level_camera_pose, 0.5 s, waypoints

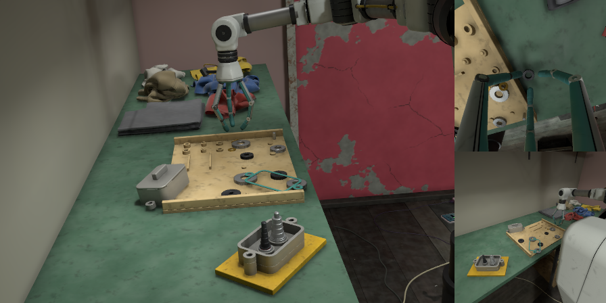R -23 570 1647, 1 100 -2, 78 0 62, 41, tips 0 -27 199, 23 13 199, -23 13 199. Base. Camera 608, -3 37 93, 100 8 0
R494642662501600498578500562041t500500500i500500500m500500500 B500500500

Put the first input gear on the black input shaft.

R493649661500600500581500559041
